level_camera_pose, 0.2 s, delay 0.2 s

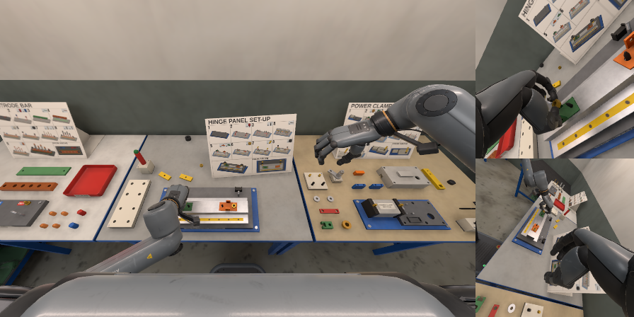R 285 384 293, -1 100 0, -98 0 18, 38, tips 17 20 123, 26 74 125, 6 74 124, -15 73 121. L -219 604 251, -20 98 8, -1 8 -100, 5, tips 17 -30 107, 25 -58 109, 6 -44 65, -13 -42 58. Base. Head 0 52. Camera 715, 0 79 61, 100 0 0
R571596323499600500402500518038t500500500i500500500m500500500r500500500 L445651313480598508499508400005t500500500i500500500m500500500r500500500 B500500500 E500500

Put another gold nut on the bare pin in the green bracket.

R571596323499600500402500518037i500501500 L446652313480598507499507400000t501496499i500504498m500500502r500501501
